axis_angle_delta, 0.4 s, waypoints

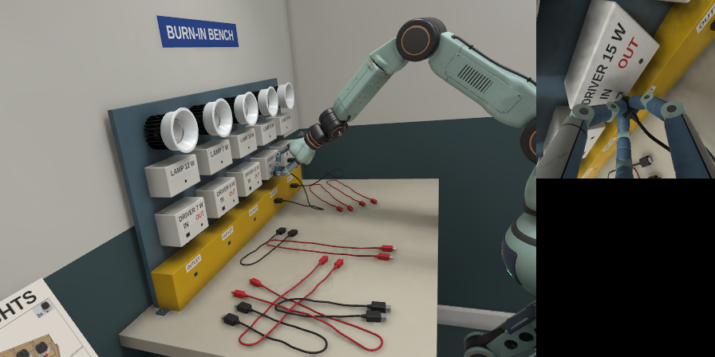R 706 -143 961, 80 1 -59, -59 0 -80, 9, tips 0 -7 144, 14 5 145, -15 5 145. Base. Camera 194 1047 1298, 41 -87 -27, -91 -39 -13

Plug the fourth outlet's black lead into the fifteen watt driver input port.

position: 1.2 0.0 0.0; rotation: -0.44 -0.87 0.20 0.1; gripper: 1.3; thumb: 0.0 0.3 -0.1; index: -3.5 -0.7 -2.5; middle: 3.5 -0.8 -2.6
base: 0.0 0.0 0.0
